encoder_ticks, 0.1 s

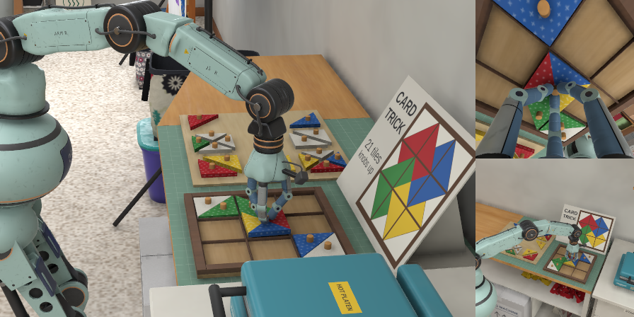R joints 41 66 42 4 68 131, 518 -456 45, 0 0 -100, -99 -13 0, 8, tips 0 -11 146, 11 6 147, -10 6 147. Torso joints 307. Base. Camera 242 -1875 842, 14 90 -42, 99 -14 2
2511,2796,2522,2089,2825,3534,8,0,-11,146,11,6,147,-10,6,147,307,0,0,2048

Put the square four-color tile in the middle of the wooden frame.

2510,2803,2520,2089,2821,3534,0,0,2,138,-9,-4,134,10,-4,134,307,0,0,2048
